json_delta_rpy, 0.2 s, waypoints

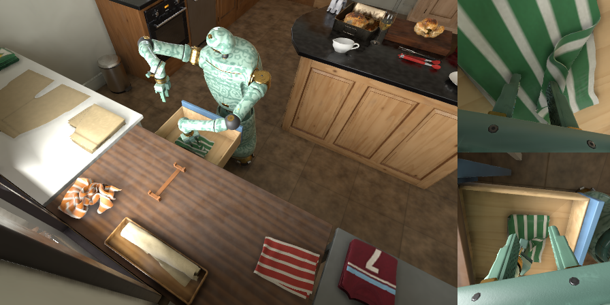R 498 -219 935, 1 0 -100, -94 -34 -1, 40. L 526 -17 649, -16 11 -98, -82 54 19, 36. Base. Camera 1254 669 1920, -50 -29 -81, -52 85 2

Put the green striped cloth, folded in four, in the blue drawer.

{"left": {"position": {"x": 11.9, "y": -8.2, "z": 8.5}, "rotation": {"roll": -2.0, "pitch": -3.5, "yaw": 0.1}}, "base": {"forward": 0.0, "left": -0.2, "turn_left": 0.0}}
